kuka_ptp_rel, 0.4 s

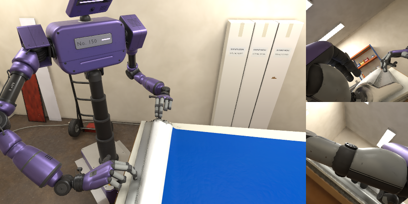R joints 52 42 -94 70 -146 -46 -155, 800 -179 907, 43 70 -57, 24 52 82, 74, tips 210 24 97, 38 124 219, 4 125 216, -16 59 116, -28 52 140. L joints -31 13 13 117 113 -50 -94, 484 276 956, 57 -59 -57, -43 38 -82, 52, tips 26 -65 218, 37 -143 220, 7 -144 219, -18 -75 98, -38 -74 89. Torso joints 656. Camera 1471 -507 1840, -69 51 -51, 60 80 -1

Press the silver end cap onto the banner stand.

R: GRIP(59.2)
R: SET_index({index_x -1.3, index_y 3.5, index_z 3.0})
R: SET_middle({middle_x -0.3, middle_y -1.1, middle_z -0.9})
L: PTP_REL {A1 0.02, A2 -0.04, A3 -0.10, A4 0.05, A5 -0.10, A6 0.08, A7 0.03}
L: GRIP(49.4)
